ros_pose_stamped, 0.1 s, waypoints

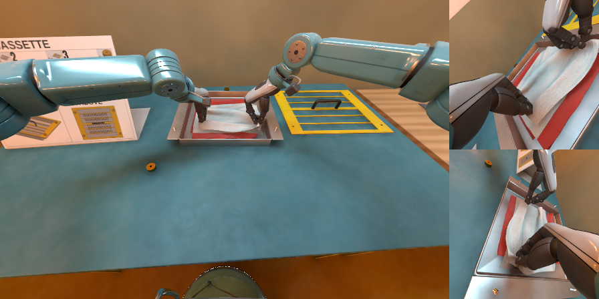R 604 -112 51, -8 -17 -98, 44 88 -19, 0, tips 14 39 125, 20 51 126, 4 50 125. L 617 77 52, 4 -1 -100, -96 26 -4, 0, tips 13 -40 126, 20 -46 124, 4 -49 126. Base. Head 0 50. Camera 197 0 379, 64 0 -77, 0 -100 0
right_pose: {position: {x: 0.6043, y: -0.1122, z: 0.0511}, orientation: {x: -0.228, y: -0.969, z: 0.094, w: 0.021}}
right_gripper: {position: 0.0000}
right_thumb: {thumb_x: 0.0139, thumb_y: 0.0386, thumb_z: 0.1250}
right_index: {index_x: 0.0204, index_y: 0.0510, index_z: 0.1258}
right_middle: {middle_x: 0.0042, middle_y: 0.0501, middle_z: 0.1253}
left_pose: {position: {x: 0.6168, y: 0.0767, z: 0.0521}, orientation: {x: -0.607, y: 0.794, z: -0.015, w: 0.013}}
left_gripper: {position: 0.0000}
left_thumb: {thumb_x: 0.0135, thumb_y: -0.0404, thumb_z: 0.1259}
left_index: {index_x: 0.0202, index_y: -0.0464, index_z: 0.1242}
left_middle: {middle_x: 0.0043, middle_y: -0.0489, middle_z: 0.1263}
base: {forward: 0.0000, left: 0.0000, turn_left: 0.000}
head: {pan: 0.000, tilt: 0.871}

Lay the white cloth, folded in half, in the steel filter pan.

right_pose: {position: {x: 0.6015, y: -0.1128, z: 0.0506}, orientation: {x: -0.228, y: -0.969, z: 0.096, w: 0.023}}
right_gripper: {position: 0.0002}
right_thumb: {thumb_x: 0.0170, thumb_y: 0.0598, thumb_z: 0.1170}
right_index: {index_x: 0.0197, index_y: 0.0368, index_z: 0.1199}
right_middle: {middle_x: 0.0046, middle_y: 0.0439, middle_z: 0.1220}
left_pose: {position: {x: 0.6147, y: 0.0770, z: 0.0511}, orientation: {x: -0.607, y: 0.794, z: -0.022, w: 0.016}}
left_gripper: {position: 0.0002}
left_thumb: {thumb_x: 0.0172, thumb_y: -0.0656, thumb_z: 0.1164}
left_index: {index_x: 0.0194, index_y: -0.0349, index_z: 0.1182}
left_middle: {middle_x: 0.0049, middle_y: -0.0404, middle_z: 0.1216}
head: {pan: -0.002, tilt: 0.872}
